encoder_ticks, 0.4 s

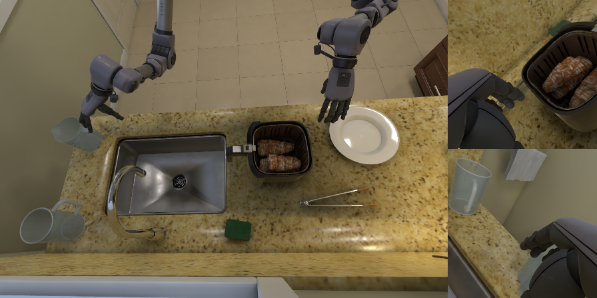R joints 28 11 99 -21 -94 49, 573 -422 1120, 17 -3 -99, 55 -83 12, 96, tips 15 -12 123, 26 105 124, 5 106 125, -16 106 122, -40 102 103. L joints -8 61 140 39 -79 43, 420 365 1131, 0 0 -100, -100 0 0, 96, tips 15 12 123, 26 -105 124, 5 -106 125, -16 -106 122, -40 -102 103. Torso joints 574. Base. Camera 875 151 1786, -35 -15 -92, -16 98 -9
2362,2171,3177,1812,976,2600,96,15,-12,123,26,105,124,5,106,125,-16,106,122,-40,102,103,1960,2740,3640,2493,1147,2535,96,15,12,123,26,-105,124,5,-106,125,-16,-106,122,-40,-102,103,574,0,0,2048

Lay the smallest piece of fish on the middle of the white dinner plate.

2363,2170,3176,1809,977,2599,96,15,-12,123,26,105,124,5,106,125,-16,106,122,-40,102,103,1959,2742,3639,2494,1150,2536,96,15,12,123,26,-105,124,5,-106,125,-16,-106,122,-40,-102,103,574,0,2,2049
